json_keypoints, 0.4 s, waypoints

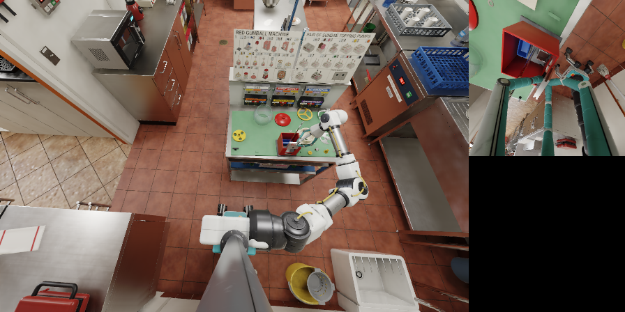R 558 -405 1079, -7 37 -93, -100 2 9, 6, tips 0 -15 199, 4 6 196, -3 6 196. Base. Camera 36 -9 2024, 40 3 -92, 6 -100 -1
{"arm": {"points": [566.4, -449.2, 1190.3, 571.0, -404.8, 1078.2, 544.6, -404.3, 1080.4], "thumb": [0.0, -15.0, 198.7], "index": [3.6, 6.0, 196.2], "middle": [-3.2, 6.2, 196.5]}, "base": [0.0, 0.0, 0.000]}

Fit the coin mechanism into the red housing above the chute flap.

{"arm": {"points": [546.9, -450.4, 1189.0, 587.6, -405.4, 1079.6, 516.8, -404.1, 1076.8], "thumb": [0.0, 21.6, 182.2], "index": [-31.3, -18.3, 172.9], "middle": [31.6, -18.6, 173.2]}, "base": [0.0, 0.1, 0.000]}
